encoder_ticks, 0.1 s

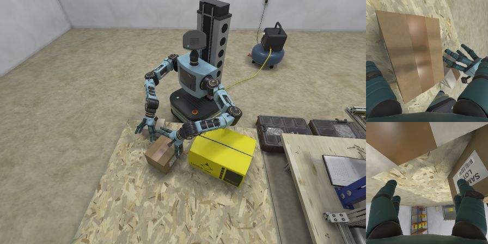R joints 84 -10 -81 57 53 -66 -39, 611 162 102, 57 26 -77, -35 93 6, 112, tips 19 -66 131, 19 66 131, -19 66 131, -19 -66 131. L joints 79 74 -65 87 111 -75 115, 546 350 165, 36 -50 -79, 11 -82 57, 112, tips 19 95 113, 19 -95 113, -19 -94 113, -19 95 113. Torso joints 47. Camera 801 873 1004, -38 -54 -75, -79 61 -3
3006,1938,1125,2699,2646,1297,1607,112,19,-66,131,19,66,131,-19,66,131,-19,-66,131,2943,2892,1313,3043,3314,1191,3356,112,19,95,113,19,-95,113,-19,-94,113,-19,95,113,47

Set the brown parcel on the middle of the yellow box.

2998,1923,1123,2675,2645,1314,1599,112,19,-66,131,19,66,131,-19,66,131,-19,-66,131,2921,2863,1333,2915,3443,1147,3276,112,19,95,113,19,-94,113,-19,-94,113,-19,95,113,47
